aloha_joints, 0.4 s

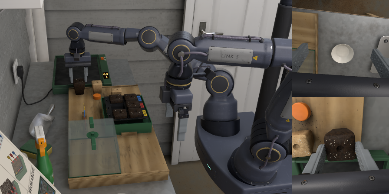R joints 24 57 15 25 -32 91 69, 617 -476 109, 0 0 -100, 100 4 0, 51. L joints -26 3 -10 93 -19 90 18, 375 215 289, 0 0 -100, 0 100 0, 110. Torso joints 522. Camera 640 1012 822, -19 -86 -48, -98 20 4
[-0.457, 0.052, -0.166, 1.625, -0.327, 1.570, 0.308, 1.00, 0.419, 1.001, 0.266, 0.444, -0.563, 1.595, 1.202, 0.46, 0.522]

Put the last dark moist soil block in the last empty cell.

[-0.457, 0.050, -0.166, 1.628, -0.327, 1.568, 0.309, 1.00, 0.413, 0.879, 0.321, 0.614, -0.592, 1.584, 1.285, 0.41, 0.523]
